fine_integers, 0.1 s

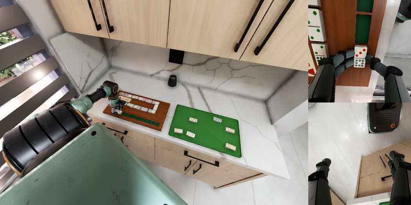R 228 -271 119, 0 -10 -99, 5 99 -10, 126, tips 0 -75 146, 12 74 147, -12 74 147. L 359 611 36, -2 2 -100, -93 -38 2, 22, tips 0 21 146, 12 -18 146, -12 -19 146. Base. Head 40 50. Camera 110 51 783, 49 42 -76, 64 -77 0
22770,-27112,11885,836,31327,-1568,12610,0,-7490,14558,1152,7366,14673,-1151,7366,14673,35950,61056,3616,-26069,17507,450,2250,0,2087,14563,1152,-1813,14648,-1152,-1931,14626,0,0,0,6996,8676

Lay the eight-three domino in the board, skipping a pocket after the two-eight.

22782,-27091,11882,836,31341,-1557,12610,0,-7487,14559,1152,7360,14675,-1151,7360,14675,35880,61025,3501,-26084,17516,472,773,0,1486,14363,1151,-1121,14449,-1151,-1631,14526,-1,-12,3,6971,8684
